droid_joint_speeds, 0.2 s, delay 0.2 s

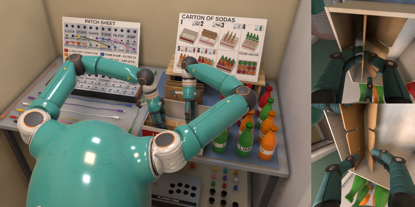R joints 114 72 -80 100 -60 109 -125, 414 -252 122, -48 -11 -87, 88 -3 -48, 32, tips 0 -16 145, 12 26 148, -12 40 147. L joints 125 31 -79 101 -76 67 94, 372 -148 105, -9 -32 -94, 100 -4 -8, 0, tips 0 7 143, 12 -7 145, -12 -6 146. Torso joints 392. Base. Camera -503 -353 955, 75 20 -63, 25 -97 -2

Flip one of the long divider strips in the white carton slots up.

[0.00, 0.00, 0.00, 0.00, 0.00, 0.00, 0.00, 0.77, 0.000, 0.000, 0.000, 0.000, 0.000, 0.000, 0.000, 0.000, 0.000, 0.00, 0.00, 0.00, 0.00, 0.00, 0.00, 0.00, 1.00, 0.000, 0.000, 0.000, 0.000, 0.000, 0.000, 0.000, 0.000, 0.000, 0.000, 0.000, 0.000, 0.00]
